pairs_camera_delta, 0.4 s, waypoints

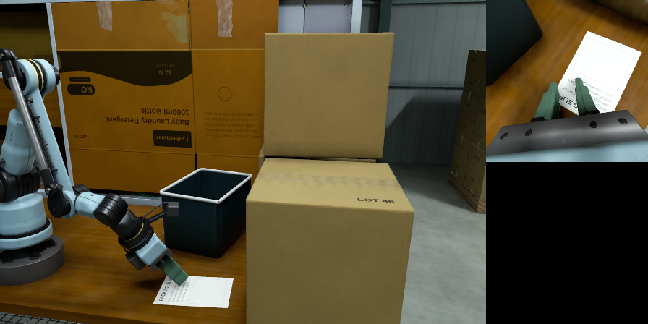R -144 240 871, 49 70 52, 53 24 -82, 30. Camera 494, 0 -96 -28

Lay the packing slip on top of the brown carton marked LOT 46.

position x=+0 y=+3 z=+1 rotation rx=+0.1 ry=+0.0 rz=+0.1 grip=-10
